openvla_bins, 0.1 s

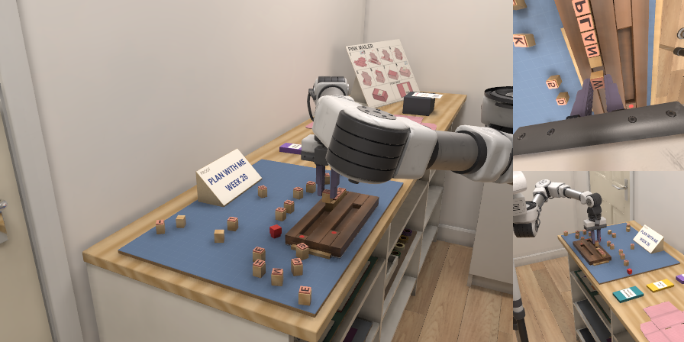R 159 45 1036, 2 93 36, 87 16 -46, 19. Base. Camera 498, -2 -93 -36

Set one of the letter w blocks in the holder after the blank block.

128 129 129 128 129 128 0 128 128 128
